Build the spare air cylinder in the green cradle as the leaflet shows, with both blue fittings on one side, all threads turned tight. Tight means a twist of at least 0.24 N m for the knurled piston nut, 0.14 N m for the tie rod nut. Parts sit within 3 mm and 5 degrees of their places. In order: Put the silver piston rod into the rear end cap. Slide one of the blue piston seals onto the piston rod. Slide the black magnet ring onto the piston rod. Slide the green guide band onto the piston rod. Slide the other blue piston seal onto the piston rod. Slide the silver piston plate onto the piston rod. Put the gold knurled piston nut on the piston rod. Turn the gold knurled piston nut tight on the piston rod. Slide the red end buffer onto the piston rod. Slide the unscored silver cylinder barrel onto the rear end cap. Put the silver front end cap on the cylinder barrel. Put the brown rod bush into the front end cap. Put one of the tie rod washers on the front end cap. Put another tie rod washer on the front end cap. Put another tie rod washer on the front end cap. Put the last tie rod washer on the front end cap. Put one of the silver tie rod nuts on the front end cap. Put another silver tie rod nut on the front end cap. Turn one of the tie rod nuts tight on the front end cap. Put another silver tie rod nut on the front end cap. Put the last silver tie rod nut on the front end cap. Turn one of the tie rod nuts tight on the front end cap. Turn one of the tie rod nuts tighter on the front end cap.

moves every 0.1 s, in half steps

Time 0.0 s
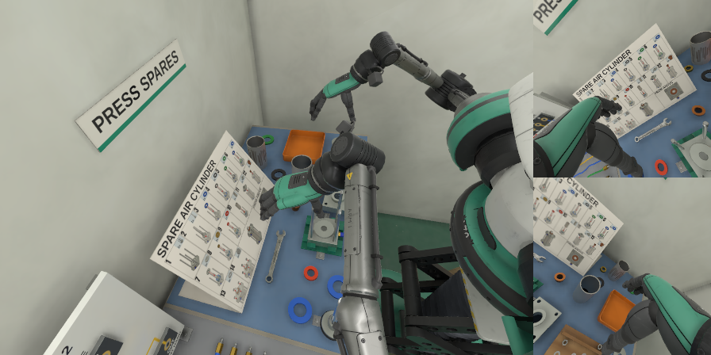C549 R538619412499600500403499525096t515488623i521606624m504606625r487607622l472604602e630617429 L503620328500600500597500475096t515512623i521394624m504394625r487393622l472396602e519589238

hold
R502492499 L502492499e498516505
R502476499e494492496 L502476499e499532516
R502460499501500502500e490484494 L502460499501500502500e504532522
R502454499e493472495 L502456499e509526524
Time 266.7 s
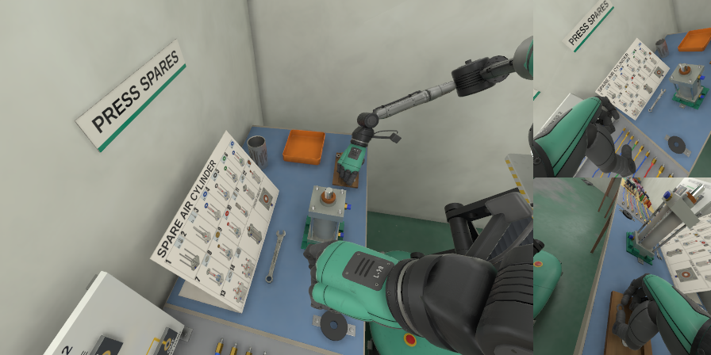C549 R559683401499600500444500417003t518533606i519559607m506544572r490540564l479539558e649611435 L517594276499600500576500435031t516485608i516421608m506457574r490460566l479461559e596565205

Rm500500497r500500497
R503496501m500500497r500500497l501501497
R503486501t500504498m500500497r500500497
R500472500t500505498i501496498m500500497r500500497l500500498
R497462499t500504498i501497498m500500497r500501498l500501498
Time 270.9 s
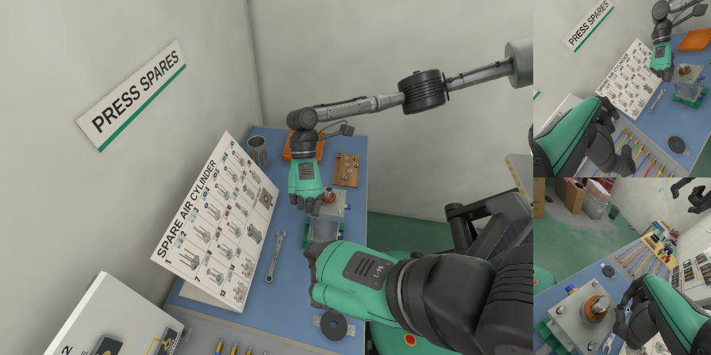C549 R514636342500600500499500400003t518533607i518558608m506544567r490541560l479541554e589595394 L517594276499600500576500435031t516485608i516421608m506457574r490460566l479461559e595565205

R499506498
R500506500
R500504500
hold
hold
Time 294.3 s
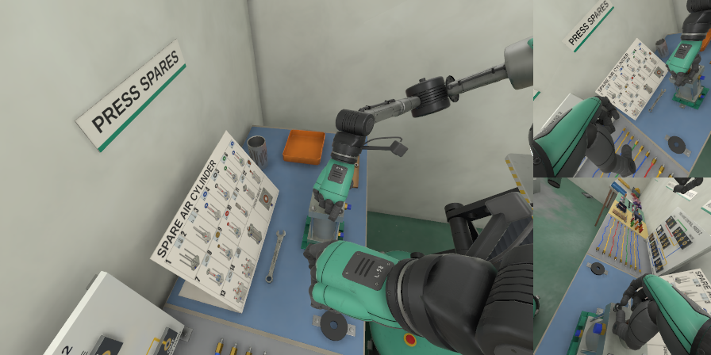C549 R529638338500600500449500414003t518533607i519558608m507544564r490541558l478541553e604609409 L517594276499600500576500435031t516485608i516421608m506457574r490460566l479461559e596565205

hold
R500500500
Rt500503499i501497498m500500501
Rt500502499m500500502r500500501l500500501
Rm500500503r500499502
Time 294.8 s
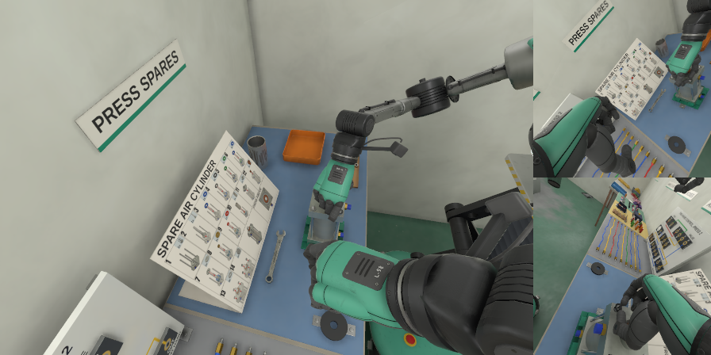C549 R529638338500600500449500414003t517533607i519557608m507544565r490542558l478541553e604609409 L517594276499600500576500435031t516485608i516421608m506457574r490460566l479461559e596565205

R500502500l501500502
R500506500
R500508500
R501508502
R501508502t500501499i500498499
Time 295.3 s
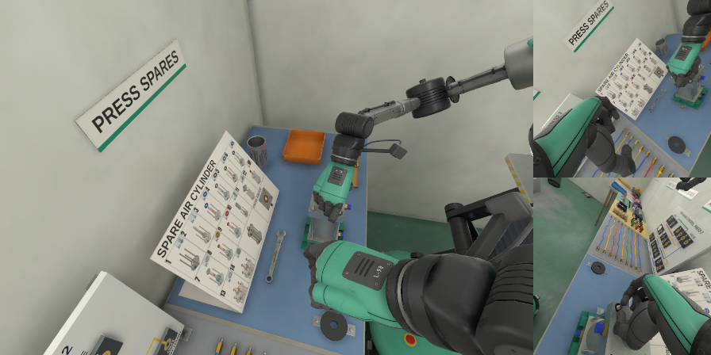C549 R529640338500600500449500414003t517533607i519557608m507544567r490541560l479541555e604609409 L517594276499600500576500435031t516485608i516421608m506457574r490460566l479461559e596565205

R500504500t500499500i500499500
Ri500501500
Rt500498500i500502500
Rt500497500i500503500
Rt500496501i500504501
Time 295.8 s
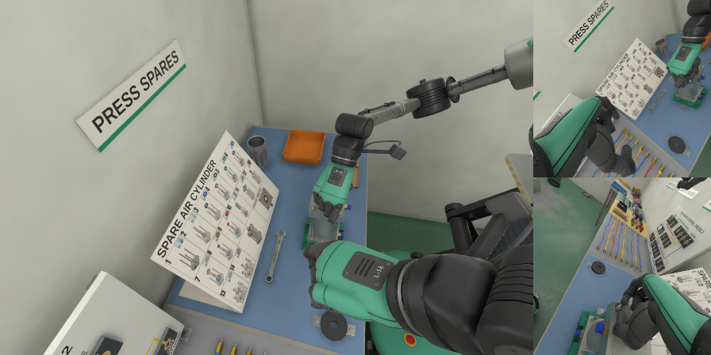C549 R528640338500600500449500414005t517532606i519559607m507544567r490541560l479541555e604609409 L517594276499600500576500435031t516485608i516421608m506457574r490460566l479461559e596565205

Rt500494501i499508501m500500503r500500502l500500502
Ri498508501m500499505r500500503l500498503
Rt500495501m500499505r500501503
Ri500500499m499500504r500500502l500499503
R501494502r500500502
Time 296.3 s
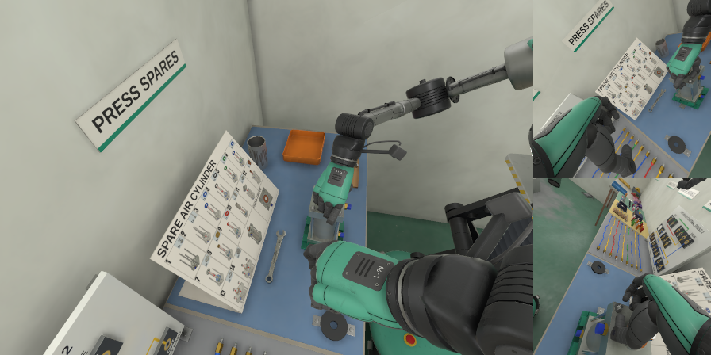C549 R528640338500600500449500414014t517527606i517567608m507543573r490542563l478539558e604609409 L517594276499600500576500435031t516485608i516421608m506457574r490460566l479461559e596565205

R501484502i500498500
R500474500t501501500r500500501
R500472500t501503499r500499501
R500478500
Rt500502500r500499501
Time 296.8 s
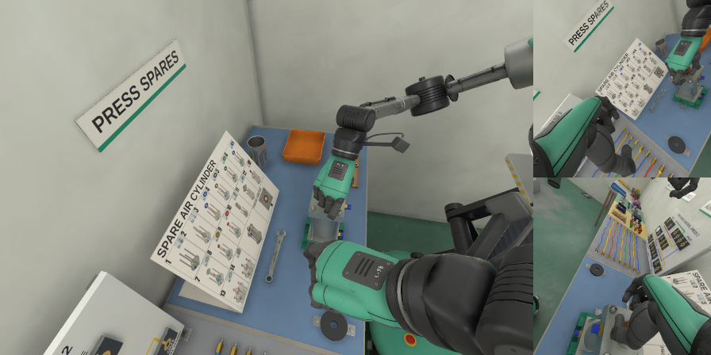C549 R529635338500600500449500414012t518527606i517565608m506544574r490541565l478539559e603608410 L517594276499600500576500435031t516485608i516421608m506457574r490460566l479461559e596565205

R500496500
Rt500501500
hold
R502488499t500498500i500502500
R502466499501498502500
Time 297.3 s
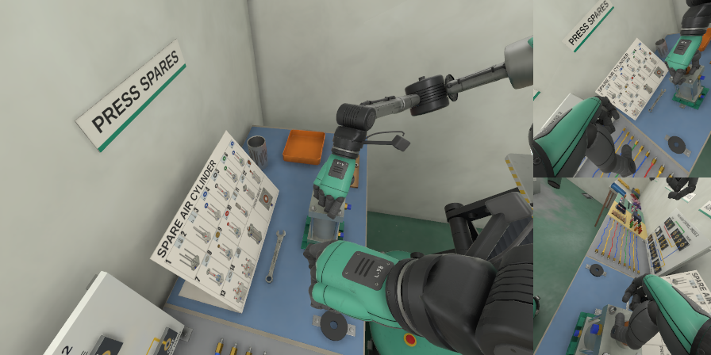C549 R529634338500600500449500414011t518529606i517566608m506544574r490540566l478539559e603607410 L517594276499600500576500435031t516485608i516421608m506457574r490460566l479461559e596565205

R503442510501496502500
R509424527500494500500
R518436554500492500500
R528468582500492500500
R532494600500492500500
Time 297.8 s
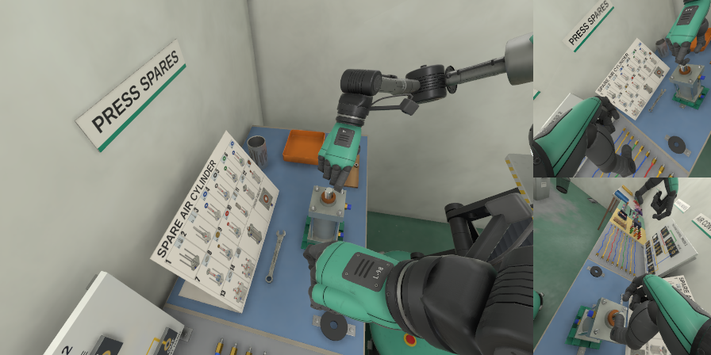C549 R532619349499600500454500411014t518526607i517567608m506544574r490540566l478539559e604603417 L516594276499600500576500435031t516485608i516421608m506457574r490460566l479461559e596565205

R535506606499492498500
R534518604501492497500
R532534600502492499500
R530550592502492499500
R529564584502492499500
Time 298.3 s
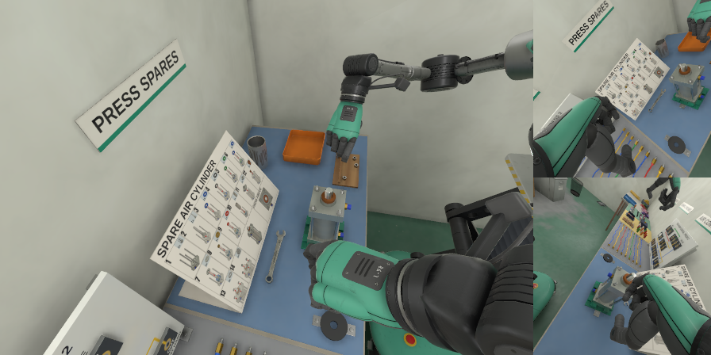C549 R541625376499600500461500408014t518526607i517567608m506544574r490540566l478539559e621604432 L517594276499600500576500435031t516485608i516421608m506457574r490460566l479461559e596565205

R527570581500492500500
R525572581499494498500e554498527
R526572579501494497500
R526572579502492499500
R526572579500492500500
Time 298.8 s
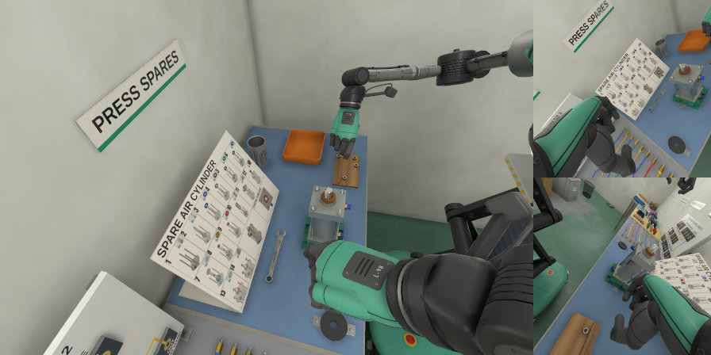C549 R549645398500600500467500406014t518526607i517567608m506544574r490540566l478539559e635604438 L517594276499600500576500435031t516485608i516421608m506457574r490460566l479461559e596565205

R524572580500494500500
R526572579500494500500
R526572579501492502500
R525570577501492502500
R525570577502492499500
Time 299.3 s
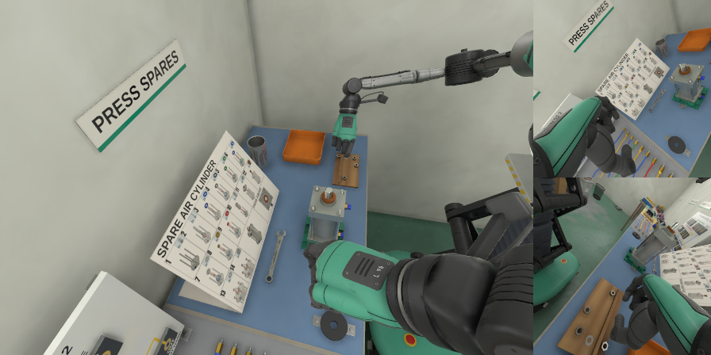C549 R556665420499600500473499404014t518526607i517567608m506544574r490540566l478539559e641605439 L517594277499600500576500435031t516485608i516421608m506457574r490460566l479461559e596565205

R520564562502494499500
R513550538
R507532519500498500500
R502514508
hold
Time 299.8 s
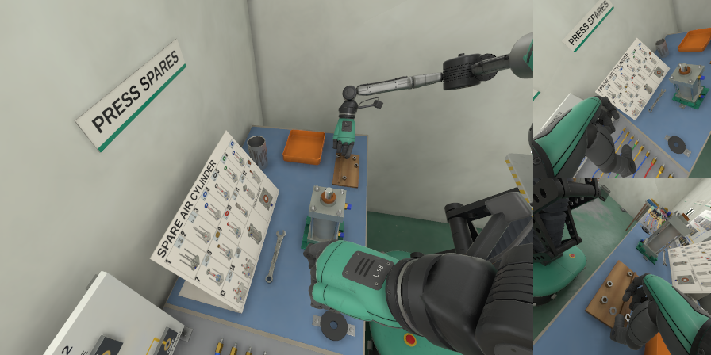C549 R559676430499600499477499403014t518526607i517567608m506544574r490540566l478539559e640607437 L517594277499600500576500435031t516485608i516421608m506457574r490460566l479461559e596565205

hold
hold
R502516499502500499500
R503532496
R503534496
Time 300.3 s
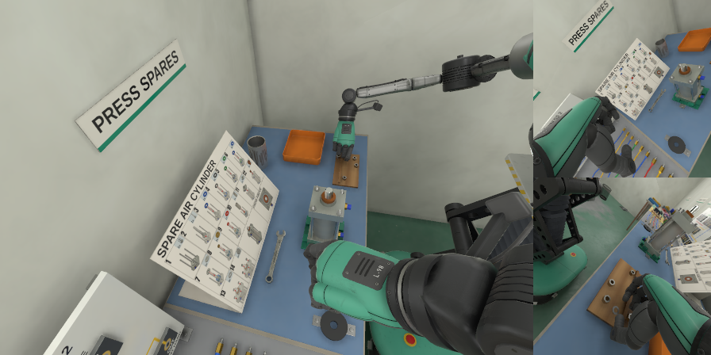C549 R560679430500600500477500403014t518526607i517567608m506544574r490540566l478539559e639609436 L517594276499600500576500435031t516485608i516421608m506457574r490460566l479461559e596565205

R502526499
R500516500
hold
Rt499500500
hold
Rt500503500i500498500
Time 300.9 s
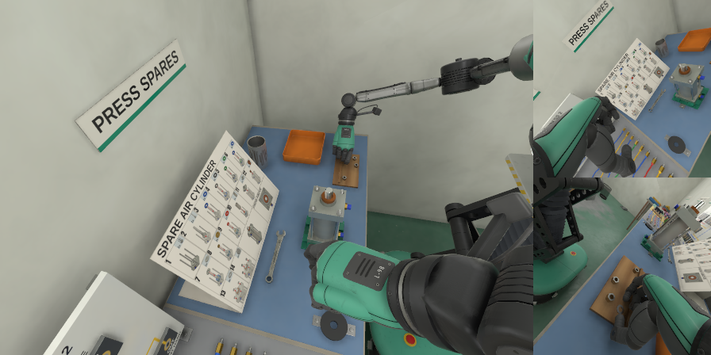C549 R560683430500600500477500403014t517526606i518567607m506544574r490540566l478539559e638610435 L517594276499600500576500435031t516485608i516421608m506457574r490460566l479461559e596565205

Rt500505500i500496500
Ri500496501
Ri500496501
Ri500496501
Rt500502501i500496501
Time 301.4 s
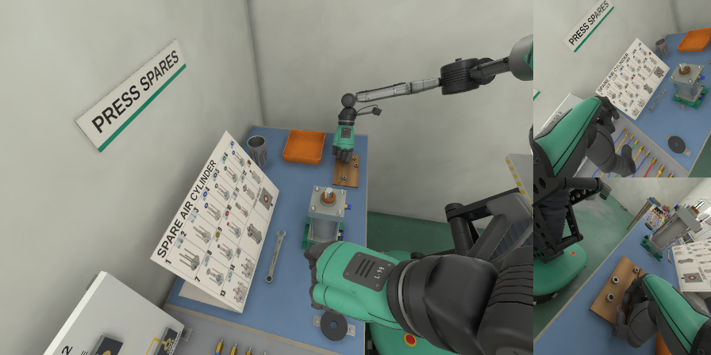C549 R559683429500600500477500403006t517532606i518562607m506544574r490540566l478539559e638610435 L517594276499600500576500435031t516485608i516421608m506457574r490460566l479461559e596565205

Rt500502500i500496500
Rt500503500i500495500
Rt500503500
Rt500503500i500496500
Rt500500499i500499499
Rt501502498i501497498m500500497r500500498l501501498
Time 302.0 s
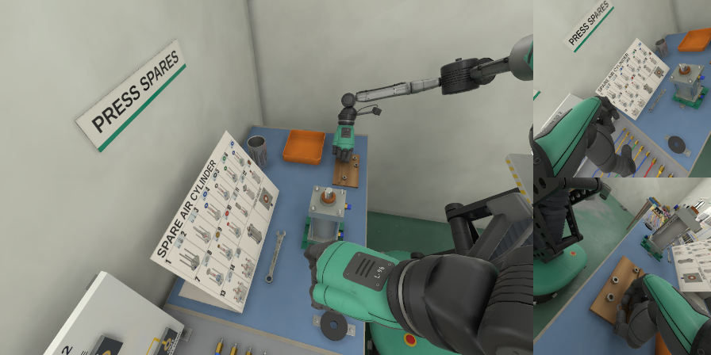C549 R559683430500600500477500403003t517534607i518559608m506544574r490540566l478539559e638610435 L517594276499600500576500435031t516485608i516421608m506457574r490460566l479461559e596565205

Rr500500497
Rt500503499i500496499m500500497r500500497l501500497
R504502503m500500497r500500497l500500498
R504492503
R503482501i501496499m500500497r500500497l500500498
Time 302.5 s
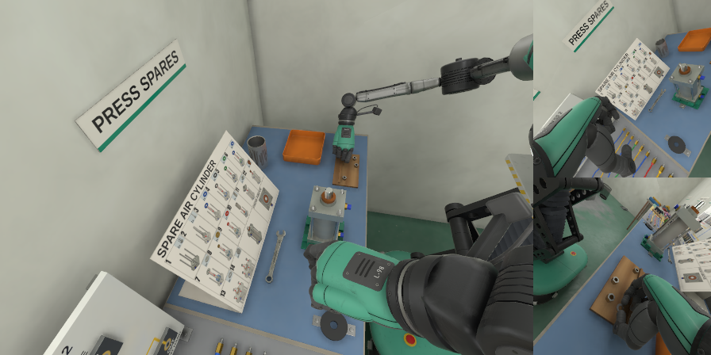C549 R560683430500600500477500403003t517534606i518559608m506544569r490540562l479540556e639610435 L517594276499600500576500435031t516485608i516421608m506457574r490460566l479461559e596565205

R500468500
R497458495500506500500i500497499m500500497r500501498l500501498
R488452468502524499500t500502499m500500499
R480448438502544499500i500498499e538484519
R476446420500556500500m500500501r500501501l501500501e540482518
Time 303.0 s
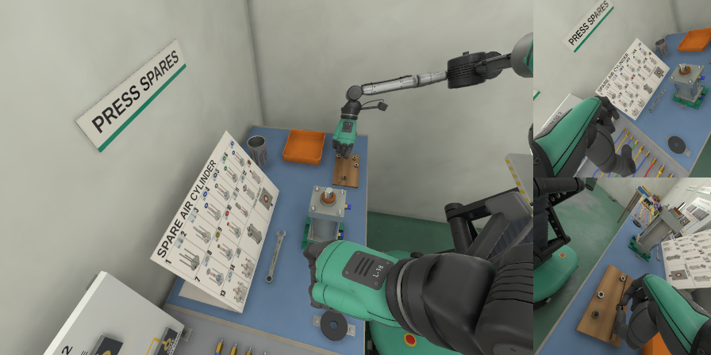C549 R557672423500600502460502408003t517534606i518558608m506544566r490541559l478541554e645606439 L517594277499600500576500435031t516485608i516421608m506457574r490460566l479461559e596565205

R474444412498560501500m500500502
R473446411500562500500
R473446411500564500500t501503499i501497499
R471446411498564501500i501496498m500500499r500500499l500500499
R471444411498564501500t501504498
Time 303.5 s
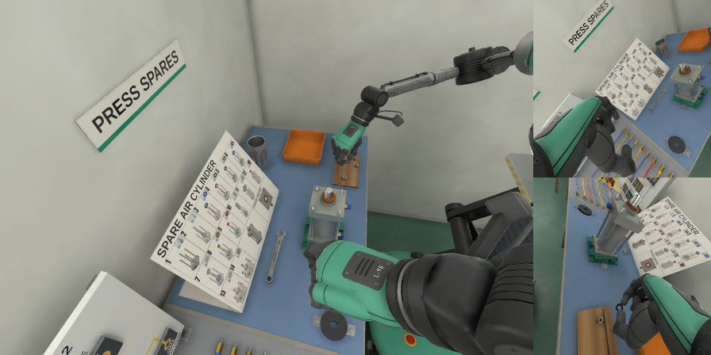C549 R550657399501600501416501445003t518533606i519558608m506544568r490541560l479541554e648605440 L517594276499600500576500435031t516485608i516421608m506457574r490460566l479461559e596565205

R471446411498564501500m500501498r500501498
R471446414500564500500t500505498m500501498l500500499
R469444415500566500500
R469446415500566500500r500500499
R471446414500564500500
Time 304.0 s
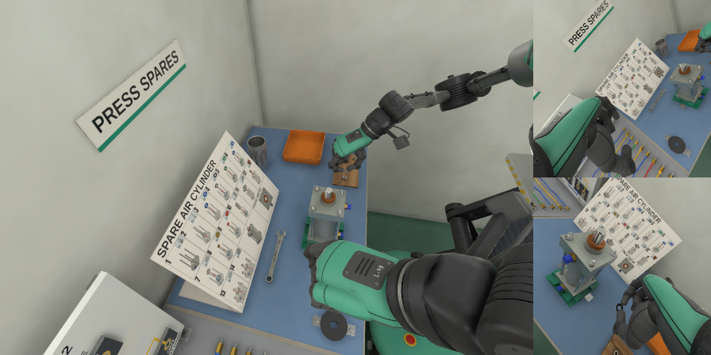C549 R542642375500600500400500502003t517534607i519558608m506545565r490542558l478541553e632618423 L517594277499600500576500435031t516485608i516421608m506457574r490460566l479461559e596565205

R471448414502562499500
R472450418502560499500
R477458427500554500500
R487486451500534500500
R495512476502516499500
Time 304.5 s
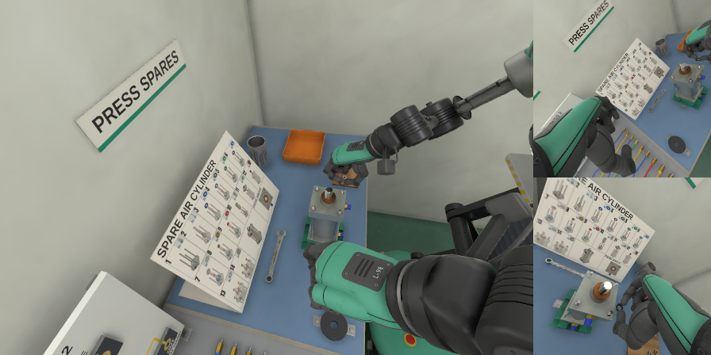C549 R535631354500600500413499549003t517534607i519558608m506545565r490542558l478541553e611620398 L516594276499600500576500435031t516485608i516421608m506457574r490460566l479461559e596565205

R499514494t500504498
R501506502t500503499i500497499m500500501r500500501
Rl501500501
Rm500499502r500500502
Ri501497498l500500501
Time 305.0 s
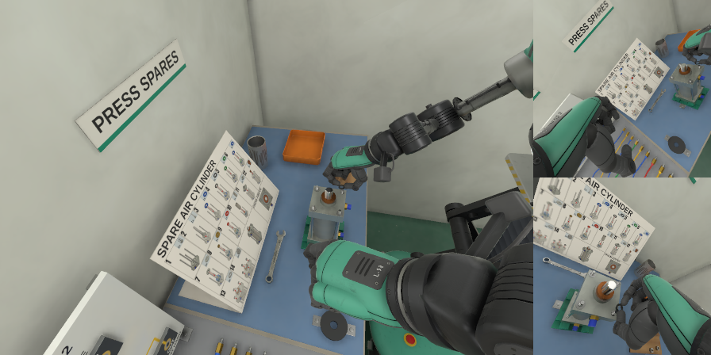C549 R535633354500600501414499551003t517534607i518558608m506544566r490542559l479541554e611621397 L517594277499600500576500435031t516485608i516421608m506457574r490460566l479461559e596565205

R502504499
R505510502497500499500
R507512501
R505510502
R503506501
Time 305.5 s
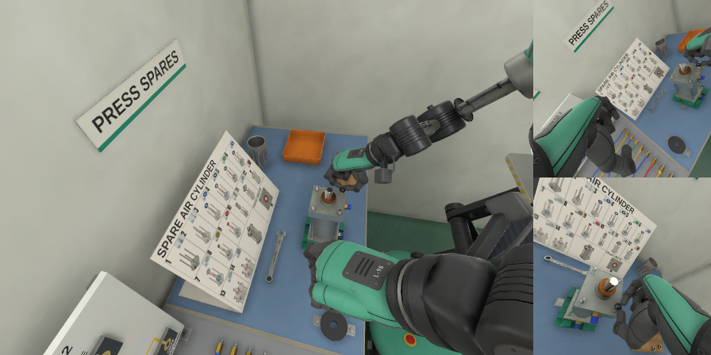C549 R536635354500600500414500551001t517534606i519557607m506544567r490542560l478541554e612622397 L517594277499600500576500435031t516485608i516421608m506457574r490460566l479461559e596565205

hold
Rm500500501r500499501l501500501
Rt500500501i499500502m500500507r500498506l501498506
Rt500503501i500497502
Ri500496501
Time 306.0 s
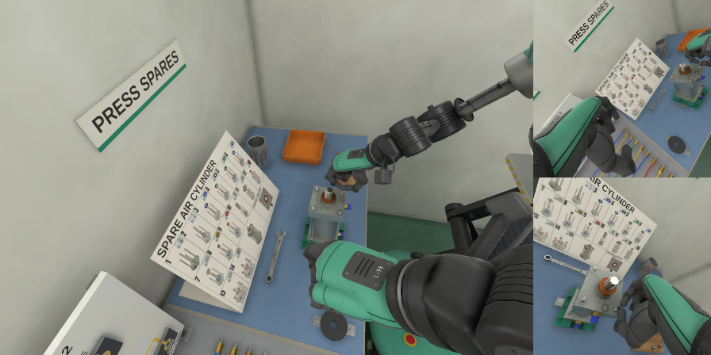C549 R536636354500600500414500551000t518537606i519555608m506543573r491540565l479539559e612622397 L517594276499600500576500435031t516485608i516421608m506457574r490460566l479461559e596565205

Rt500505500i501496500l500500501
R499502503t500504500
R497504504t500501499i500498499
Rt500502498i500496497m500500498r500500498l500501498
Rm500500497r500500497l500500497
